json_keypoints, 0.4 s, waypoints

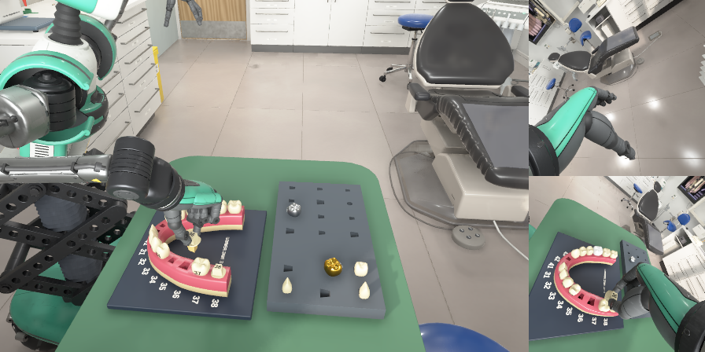R 355 -540 132, 1 0 -100, 67 74 0, 4, tips 15 33 124, 16 59 125, 7 45 62, -10 43 55, -22 42 50. L 408 435 279, 0 0 -100, -100 0 0, 96, tips 15 12 123, 21 -106 124, 4 -106 125, -13 -107 122, -28 -104 102. Base. Camera 365 -1063 584, 18 82 -55, 97 -22 -1
{"right": {"points": [354.4, -539.2, 252.1, 347.2, -548.3, 132.1, 363.2, -530.9, 132.1], "thumb": [15.3, 33.4, 123.9], "index": [15.7, 58.9, 125.1], "middle": [6.6, 45.2, 62.4], "ring": [-10.1, 43.3, 55.5], "little": [-22.1, 42.1, 50.5]}, "left": {"points": [407.5, 435.1, 398.6, 349.8, 434.8, 278.4, 465.8, 434.9, 278.7], "thumb": [15.0, 12.0, 123.1], "index": [21.1, -105.7, 124.2], "middle": [4.0, -106.2, 125.3], "ring": [-12.5, -106.9, 121.5], "little": [-28.2, -104.4, 102.2]}, "base": [0.0, 0.0, 0.000]}

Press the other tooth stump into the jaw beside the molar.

{"right": {"points": [336.5, -531.6, 225.0, 330.4, -539.6, 105.0, 342.2, -523.6, 104.9], "thumb": [17.1, 49.3, 118.2], "index": [18.7, 43.4, 119.4], "middle": [6.5, 45.2, 62.4], "ring": [-10.4, 42.7, 55.7], "little": [-21.7, 42.1, 50.4]}, "left": {"points": [407.7, 435.1, 398.5, 350.1, 434.7, 278.3, 466.1, 434.8, 278.7]}}
